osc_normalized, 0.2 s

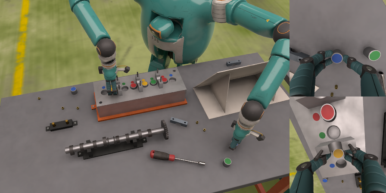R 493 -98 115, 0 0 -100, 87 49 0, 34, tips 0 -26 145, 12 25 147, -12 24 147. L 477 472 30, 0 0 -100, 98 -18 0, 23, tips 0 20 145, 12 -20 146, -12 -20 146. Base. Camera 1098 368 991, -56 -28 -78, -44 90 -1

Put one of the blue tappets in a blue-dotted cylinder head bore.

[0.000, 0.000, 0.000, 0.000, 0.000, 0.000, 0.44, 0.000, 0.000, 0.000, 0.000, 0.000, 0.000, 0.000, 0.000, 0.000, 0.000, 0.000, 0.000, 0.000, 0.000, 0.000, 0.88, 0.000, -0.007, -0.004, 0.000, 0.013, -0.004, 0.000, 0.013, -0.003, 0.000, 0.000, 0.000]
